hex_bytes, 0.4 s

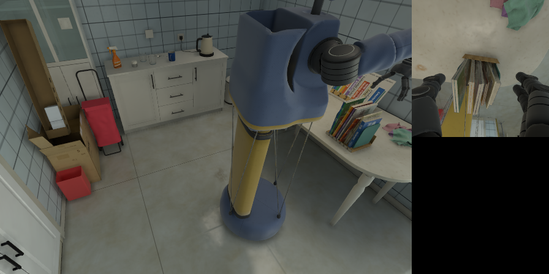R 1159 653 1247, -19 98 -8, 46 1 -89, 151, tips 0 -87 177, 15 86 178, -15 85 178. Base. Camera 1754, 1 64 77, 100 -1 0

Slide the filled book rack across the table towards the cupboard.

8B7822BE58008008000318008008008008008008008008007FF804800
